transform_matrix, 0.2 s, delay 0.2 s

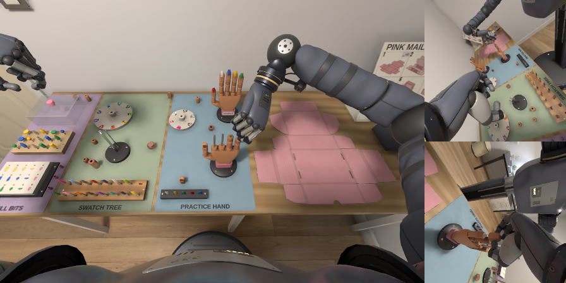R 415 -67 198, 0 57 -82, -100 0 0, 5, tips 17 32 107, 18 61 107, 7 44 68, -10 41 61, -21 40 55. L 440 409 323, 0 0 -100, -9 100 0, 14, tips 17 -26 106, 17 -68 108, 7 -44 74, -10 -40 66, -21 -39 60. Base. Head 0 56. Camera 121 0 590, 56 0 -83, 0 -100 0
right matrix: 0.004 -1.000 -0.002 0.415 -0.820 -0.005 0.573 -0.067 -0.573 -0.001 -0.820 0.198; gripper: 0.005; thumb: 0.017 0.032 0.107; index: 0.018 0.061 0.107; middle: 0.007 0.044 0.068; ring: -0.010 0.041 0.061; little: -0.021 0.040 0.055
left matrix: -0.996 -0.088 0.004 0.440 -0.088 0.996 -0.002 0.409 -0.004 -0.003 -1.000 0.323; gripper: 0.014; thumb: 0.017 -0.026 0.106; index: 0.017 -0.068 0.108; middle: 0.007 -0.044 0.074; ring: -0.010 -0.040 0.066; little: -0.021 -0.039 0.060
base: 0.000 0.000 0.000
head: -0.002 0.978

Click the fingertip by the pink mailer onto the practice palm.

right matrix: -0.114 -0.990 0.080 0.415 -0.806 0.139 0.575 -0.066 -0.581 0.001 -0.814 0.194; gripper: 0.003; thumb: 0.018 0.033 0.105; index: 0.019 0.058 0.106; ring: -0.010 0.041 0.060; little: -0.021 0.040 0.054
left gripper: 0.015; thumb: 0.017 -0.027 0.106
